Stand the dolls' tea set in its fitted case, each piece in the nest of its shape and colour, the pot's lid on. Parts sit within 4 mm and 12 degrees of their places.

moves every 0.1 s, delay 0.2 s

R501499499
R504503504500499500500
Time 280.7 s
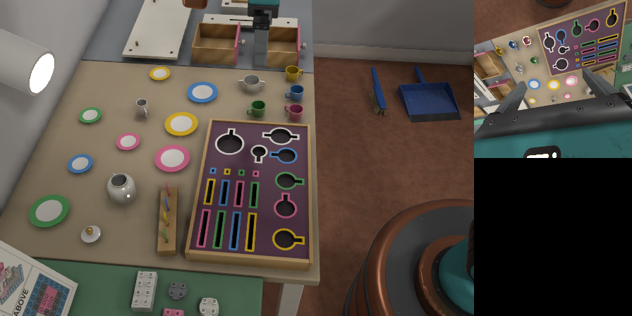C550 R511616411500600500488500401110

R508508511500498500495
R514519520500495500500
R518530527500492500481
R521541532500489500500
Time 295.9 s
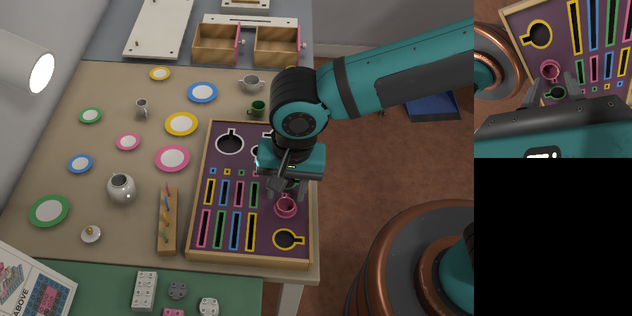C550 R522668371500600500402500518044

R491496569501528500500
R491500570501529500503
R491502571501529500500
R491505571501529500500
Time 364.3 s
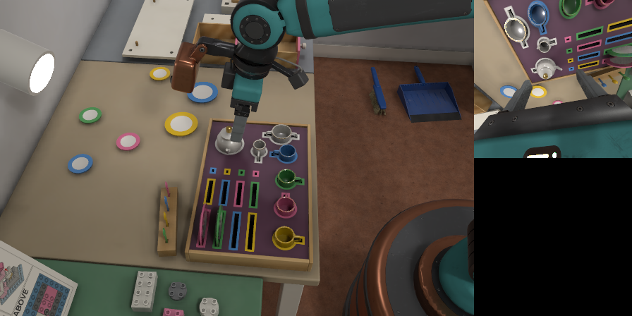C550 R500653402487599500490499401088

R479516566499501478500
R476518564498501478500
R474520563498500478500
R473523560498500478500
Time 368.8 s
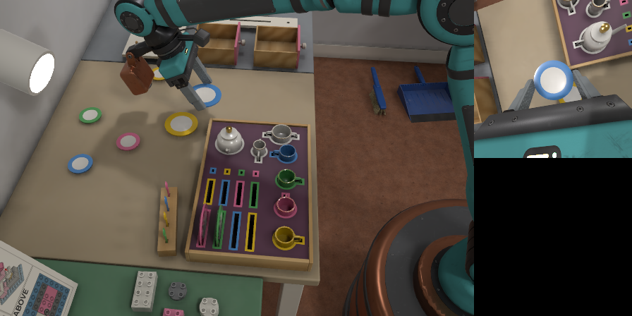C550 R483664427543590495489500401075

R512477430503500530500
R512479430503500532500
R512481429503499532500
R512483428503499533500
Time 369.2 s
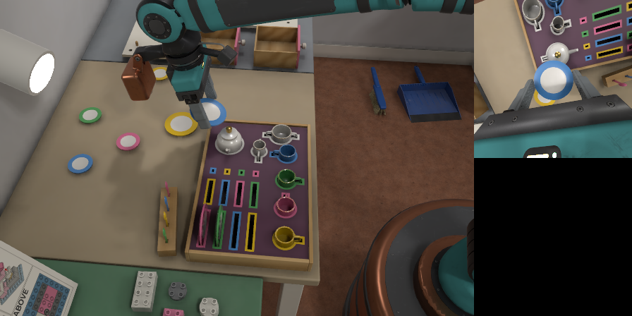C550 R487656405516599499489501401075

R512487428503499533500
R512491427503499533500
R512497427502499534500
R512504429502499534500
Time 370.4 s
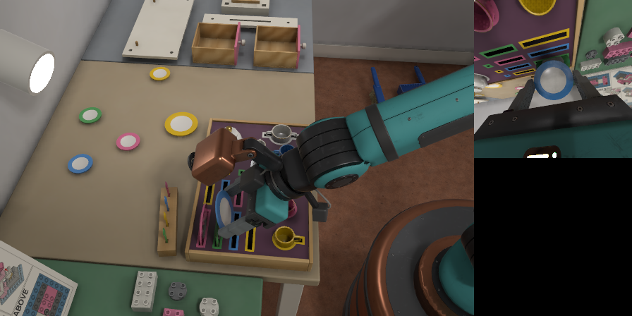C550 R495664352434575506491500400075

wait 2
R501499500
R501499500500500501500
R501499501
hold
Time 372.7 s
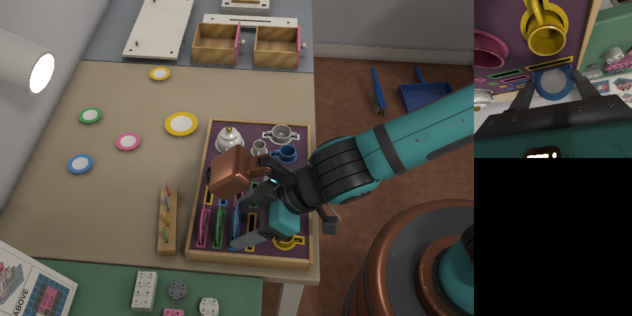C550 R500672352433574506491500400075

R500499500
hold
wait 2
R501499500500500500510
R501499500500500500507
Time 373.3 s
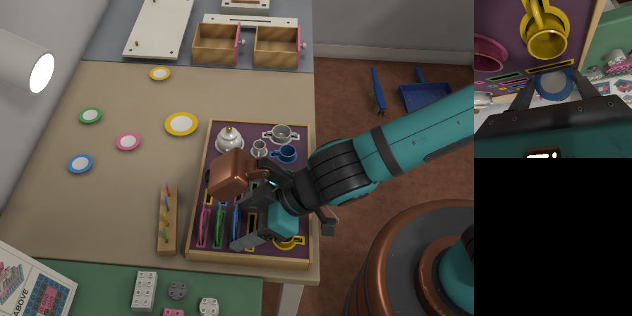C550 R500673352434574506491500400075

hold
hold
R501497500
R504487500
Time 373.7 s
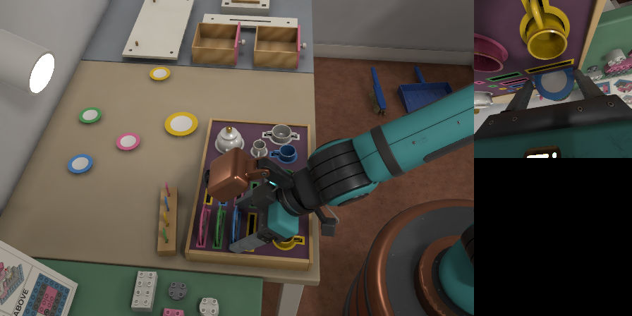C550 R500673352434575506491500400082

R506475501500501499500
R500461505500501493500
R489454510499502486500
R474460520497502478500
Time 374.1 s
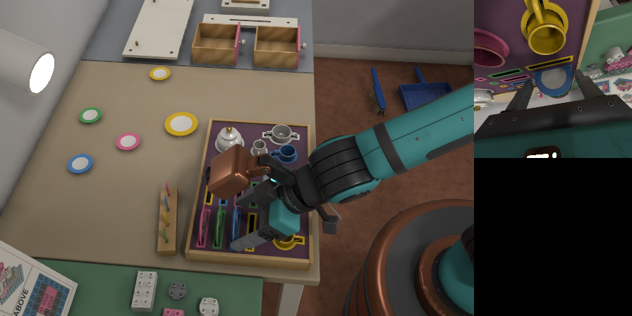C550 R500670352434575506491500400082

R464472530496503473503
R460488541496503471500
R461499550496503471500
R466508557496503472500
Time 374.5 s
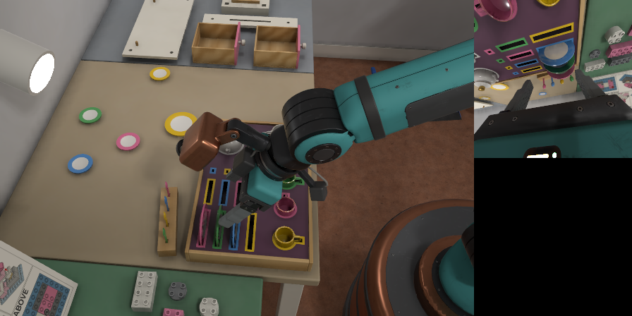C550 R494657358450586506488500401085

R471512561496503473503
R475515563496503474500
R478516564496503474500
R481518564496503474500
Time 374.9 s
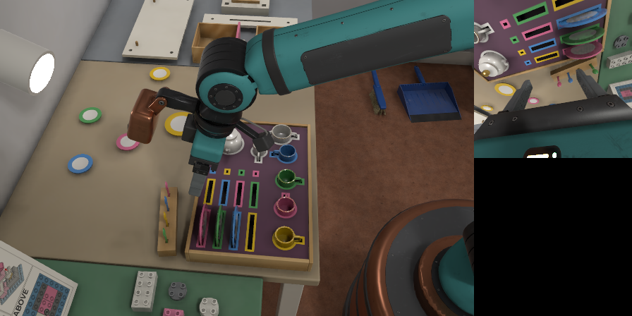C550 R482659374480598503485500401088

R483518565496503474500
R485519566495503474500
R486519566495503474500
R487520564495503475500
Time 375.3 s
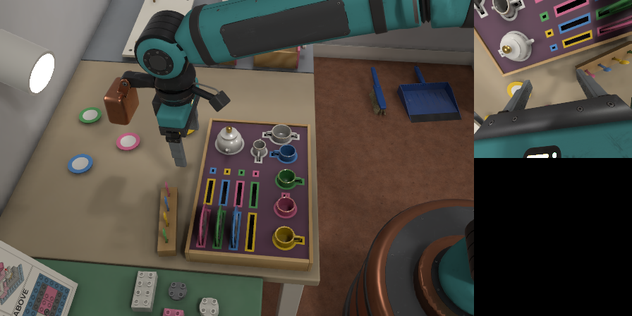C550 R474665398512599497482500402088

R489521560496502477500
R491520550497502482500
R494518539498501488500
R497511524499501493500
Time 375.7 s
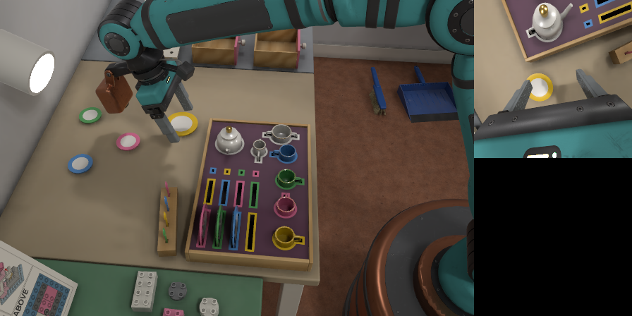C550 R470671416536593491479499402088

hold
hold
hold
hold
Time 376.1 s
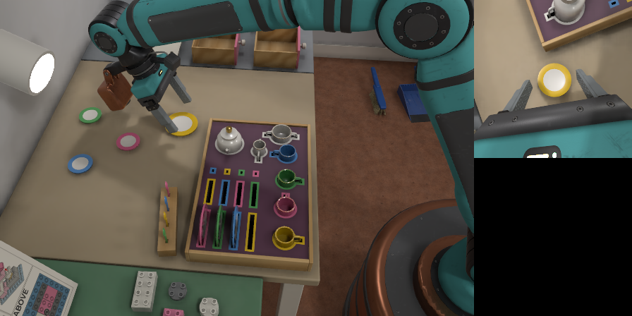C550 R468675426546588489477499403088

hold
hold
hold
R500499498
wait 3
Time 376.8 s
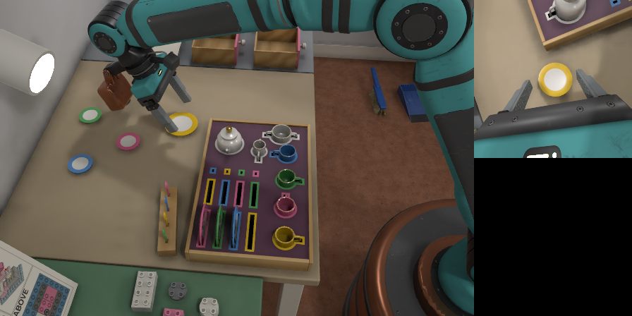C550 R468676426546588489477500403088

R501505498
R501512498501499500500
R501516498
R501515499
R501510499
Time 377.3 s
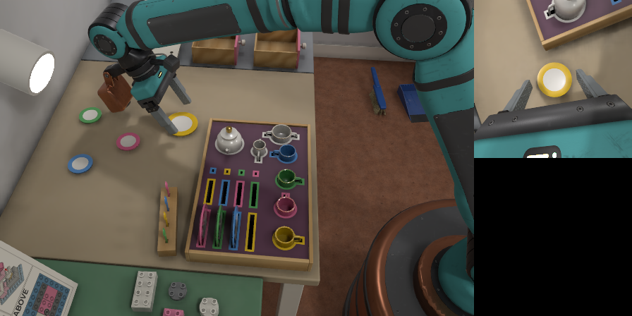C550 R468678425546588490478500402088

R501506499500500501494
hold
hold
hold
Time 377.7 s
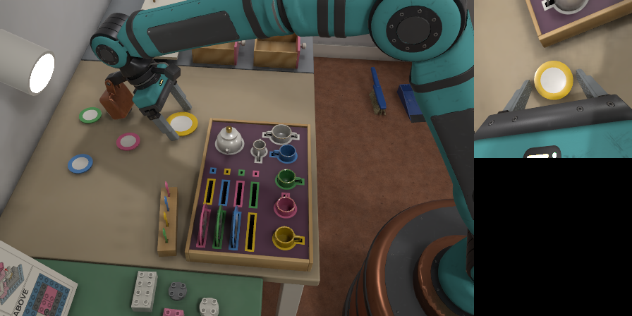C550 R468682425546588490478500402082

R500499499500500500489
hold
hold
hold
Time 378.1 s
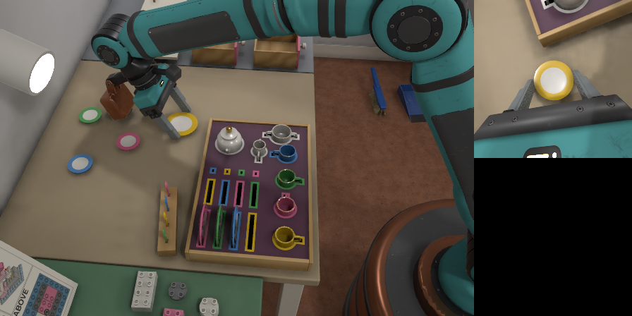C550 R468682425545588490478500402075

R501496499500500500494
R502486498
R503473495
R509460486
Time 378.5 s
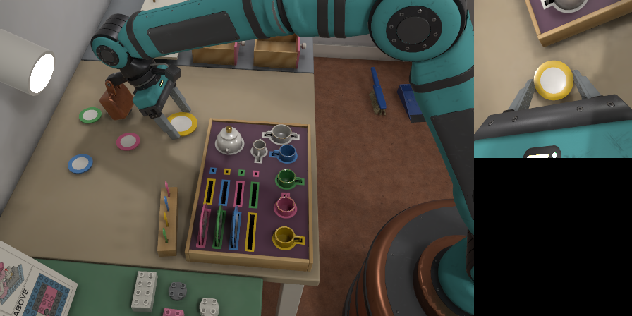C550 R468682425546588490478500402075

R516453475
R525454462
R531460453501500503500
R534470447502499510500
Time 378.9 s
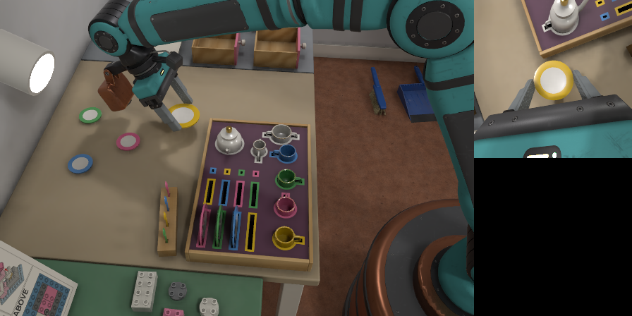C550 R472668419545589490478500402075

R535478444504498518500
R535484443505497526500
R535488442506497531500
R534492442506497533500
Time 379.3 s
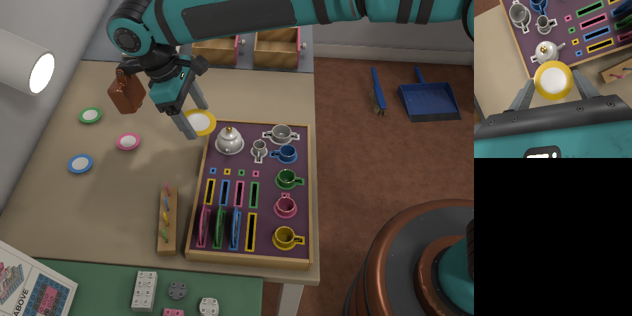C550 R483660402531595494480500402075

R534495442506497534500
R533498441506496535500
R532500441505496535500
R531502440505496536500
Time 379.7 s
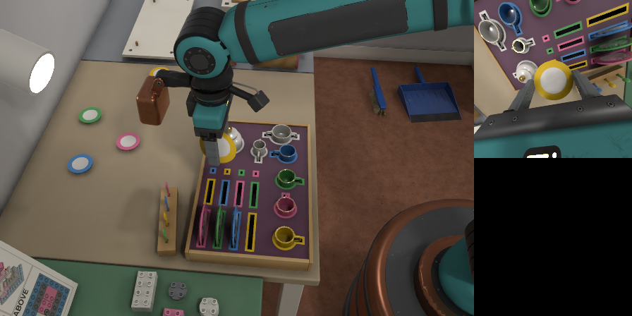C550 R493659385500600501483501401075

R529505439504496537500
R523508439504496538500
R517511442504495537500
R505513454502496529500
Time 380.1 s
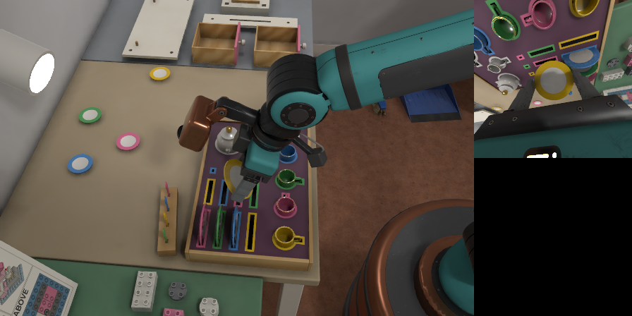C550 R503660364456590507487501401075

R495514469500496519500
R491510483499497510500
hold
R498501497
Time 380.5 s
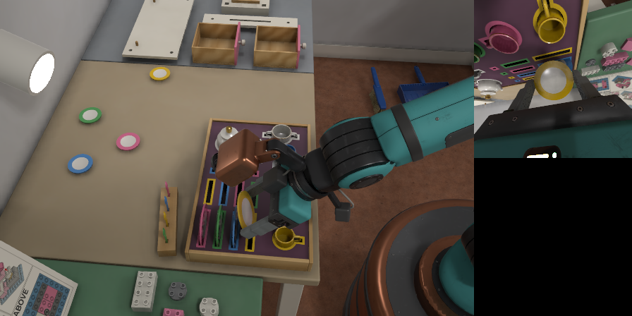C550 R504664353435576507491501400075

hold
hold
hold
hold
hold
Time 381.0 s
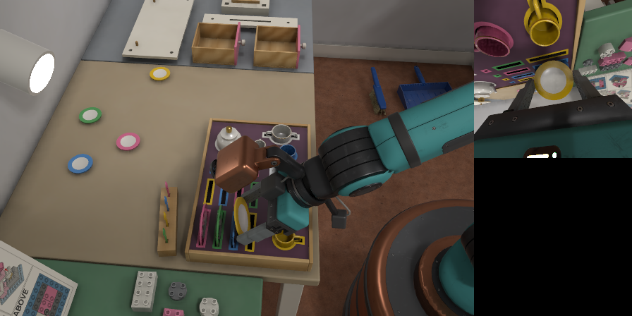C550 R503665351433574505492500400075

R501499502
hold
hold
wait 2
R501502500500501500500
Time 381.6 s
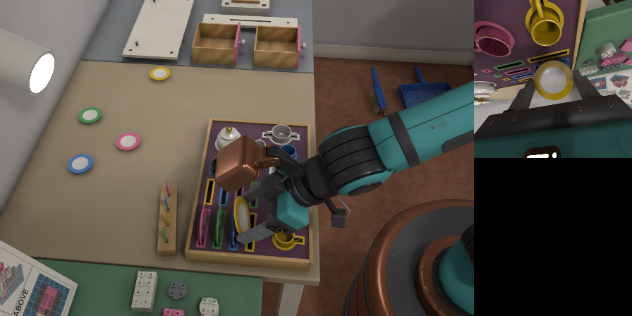C550 R503665352433574505492500400075

R503506500
R504509500
R505509500
R508508500
R510506499
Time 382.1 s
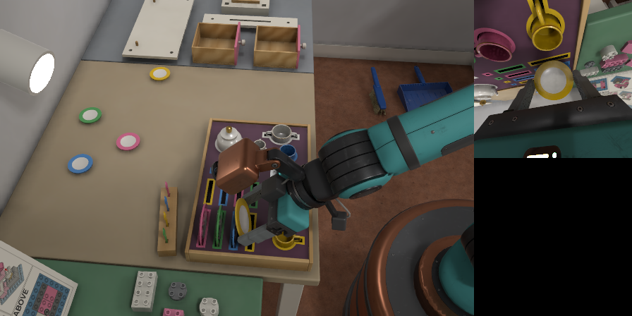C550 R503668352433574506491500400075

R512504499
R511503499
R508504499
R504506500
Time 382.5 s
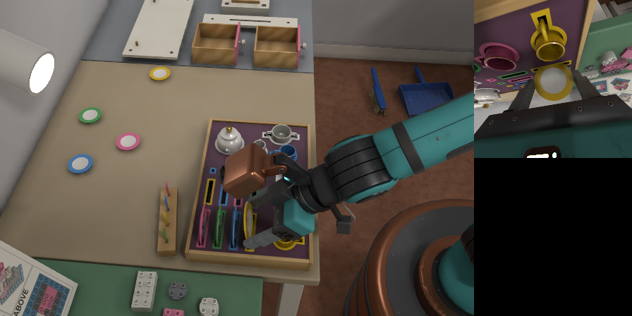C550 R506670352433574506491500400075

R501507500
R499505500
hold
R500500500
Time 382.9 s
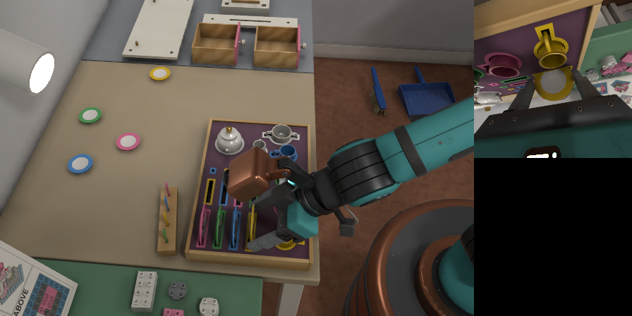C550 R507672352433574506491500400075

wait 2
R500499500500500501510
R500499500500500501507
hold
R501499500500500500500
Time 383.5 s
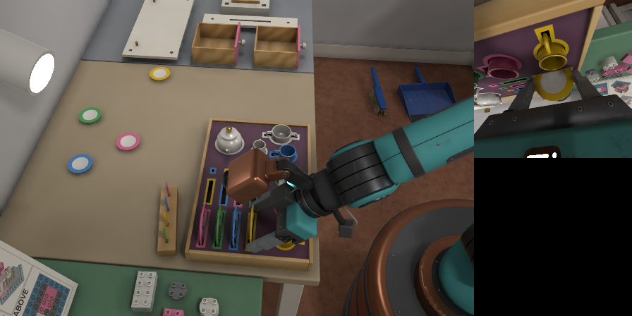C550 R507672352433574506491500400081

R506495499
R514488498
R523481503500499498500
R528476514500497494500
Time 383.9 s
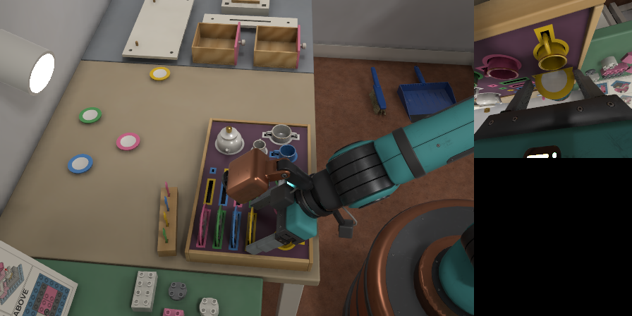C550 R507672351433574506491500400082

R525476527499495490500
R512477540499493487500
R498480550499492484500
R485484557499491483500
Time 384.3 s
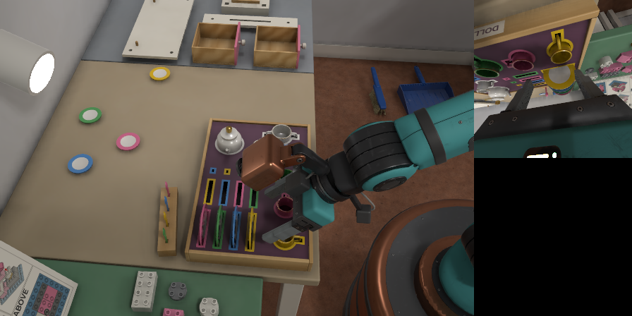C550 R515665357438579504494500400082

R478486560500491482496
R474488562501492483500
R471490562501492483496
R470492562502492483500
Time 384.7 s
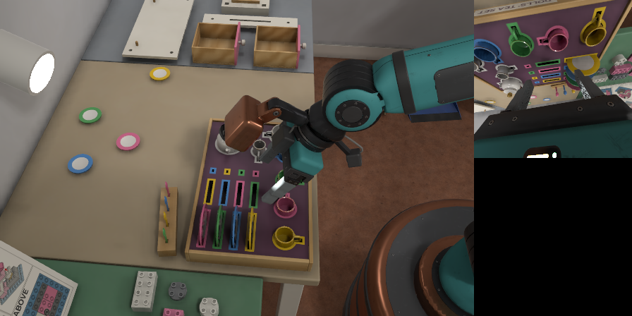C550 R511660374454589498504500400078

R468493562502492483496
R467494562503492483500
R466495562503492483497
R465497561503492483500
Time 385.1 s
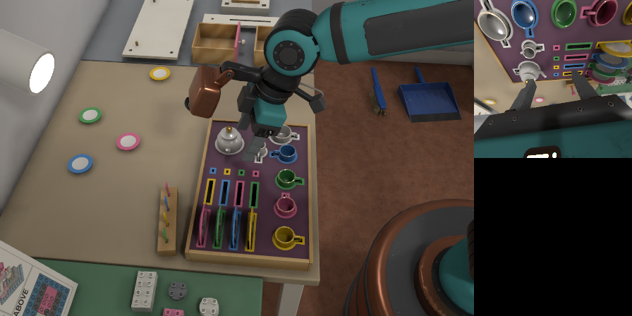C550 R502658392469595496512500401071

R465498561504492483500
R464499560504492484500
R464500560505493484496
R464501560505493484500
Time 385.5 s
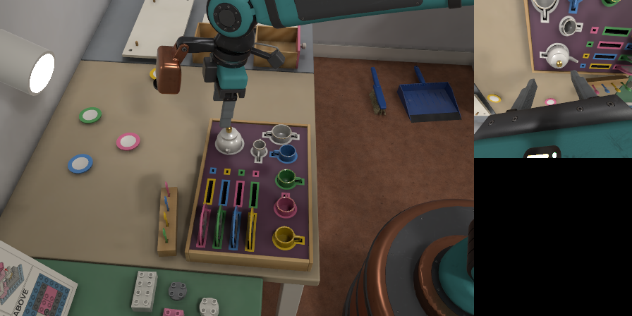C550 R490656411488599497521499402068

R463502560505492484500
R463504559506492484500
R462506558506492484500
R462508557507492483500
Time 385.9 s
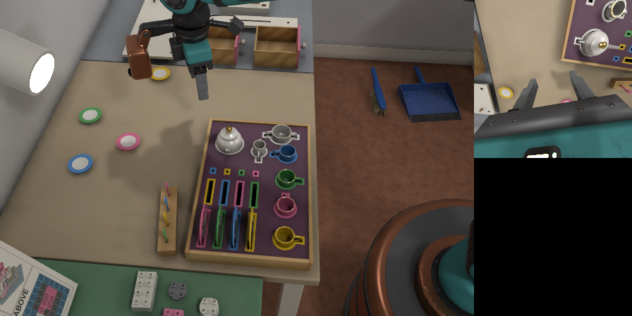C550 R477657433508600502531499405064

R462511557507491483500
R463515557508491483500
R464520555508491484500
R467526550508492486500
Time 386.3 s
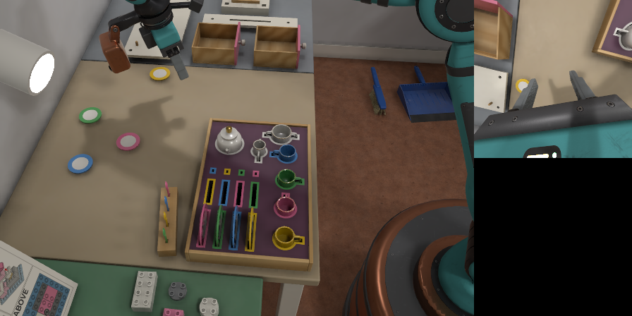C550 R464660452526596510540499408064

R471531542507493488500
R480533529
R488530517503497495500
R495519508
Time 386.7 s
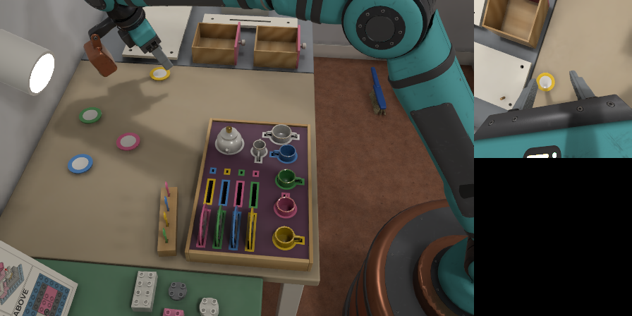C550 R454667467538591519546500411064

hold
hold
hold
R500499499
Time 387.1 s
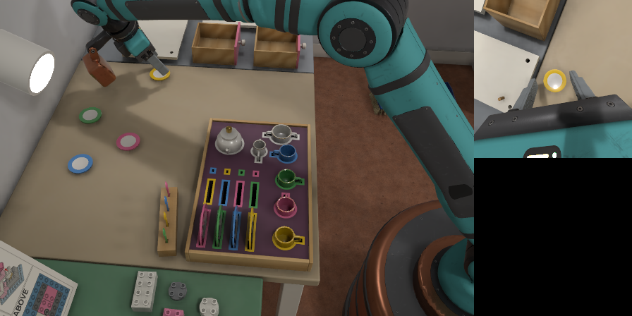C550 R451675471541588522549499413064

hold
hold
hold
R501498498
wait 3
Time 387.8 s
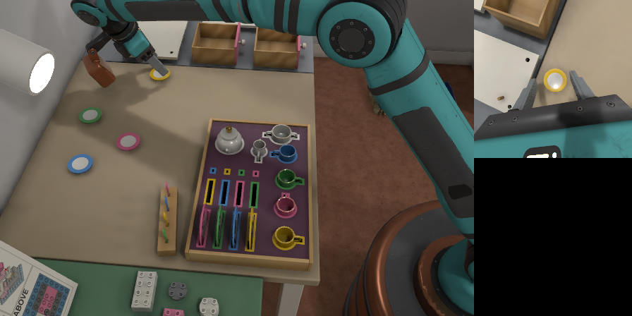C550 R451676471541588523549500413064

R500505498
R500512498
R500516498
R500515499
R501511499
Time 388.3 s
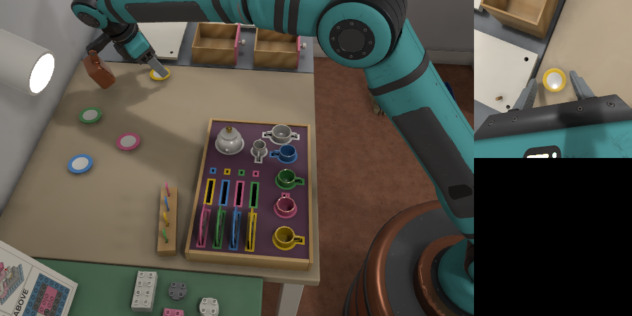C550 R451677471541588523549500413064

R501506499500500501494
hold
R501499499500500500489
hold
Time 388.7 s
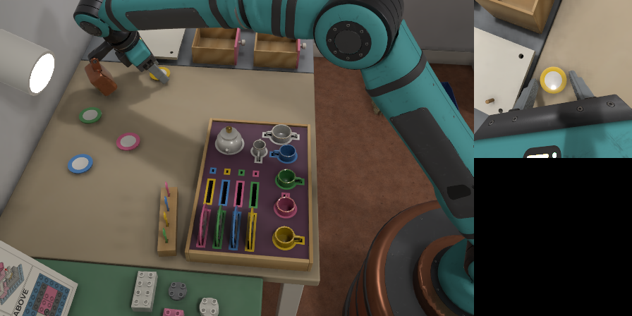C550 R451682471541588523549500413058

hold
hold
R501497498500500501494
R503490492500501502500
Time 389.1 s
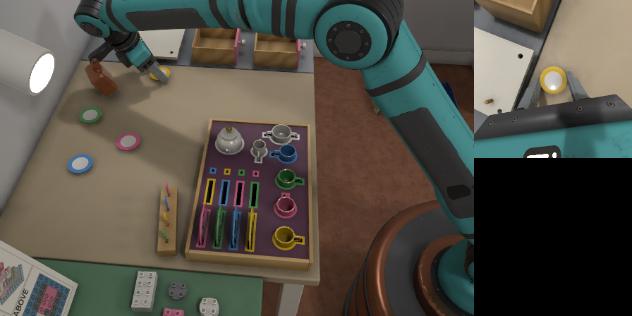C550 R451682471541588523549500413051

R506482482499502504500
R512478465496505510500
R518479449492509516500
R522480437490511521500
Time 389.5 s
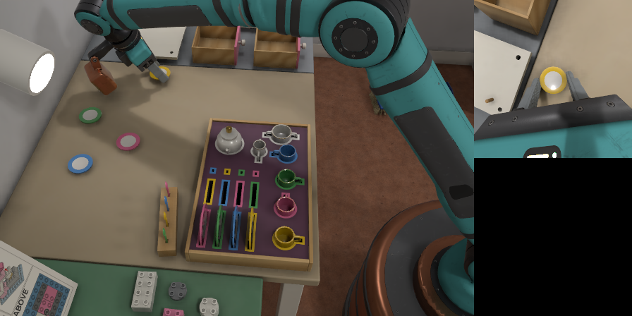C550 R452678466538590521547500412051

R524482431489513524500
R524484429490513526500
R524486428490513526500
R524487428491513526500
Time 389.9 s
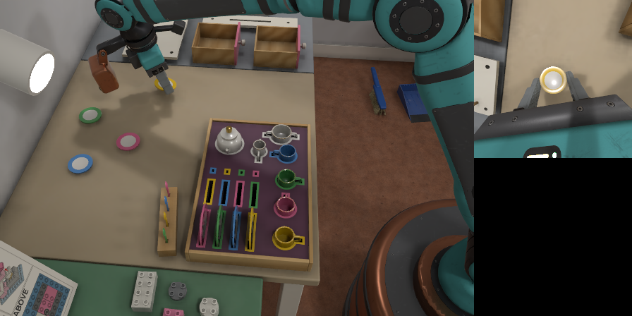C550 R458673448520598509537501407051

R524488428492513526500
R525489428494513526500
R525489429495513526500
R524490429495513526500
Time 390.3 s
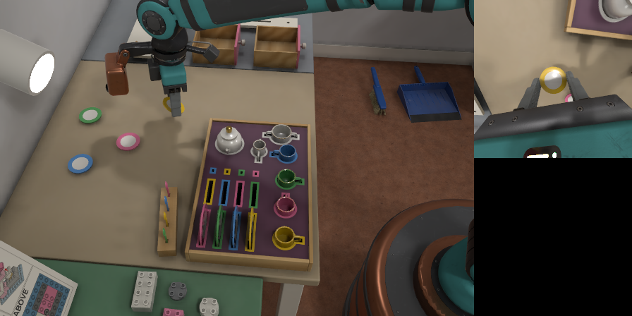C550 R467669423488599498521501402051

R524491430496513527500
R524492430497513527500
R525493430499513527500
R524494432500512526500
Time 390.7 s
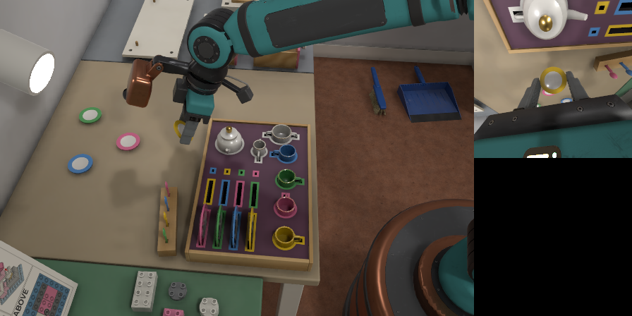C550 R473667403464593497508501400051

R523497435500511524500
R519502447500508519500
R514507460500505513500
R509507476
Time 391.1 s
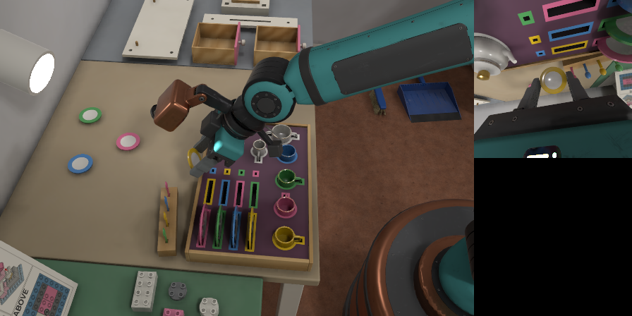C550 R481666380437578505493501400051

hold
hold
hold
hold
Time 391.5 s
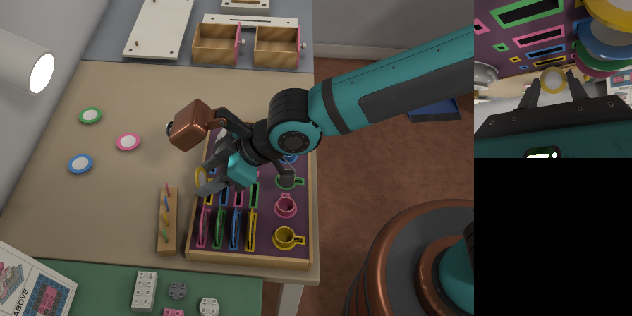C550 R484668374433574506491500400051

hold
hold
hold
R501499501
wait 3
R502503500
R503507500
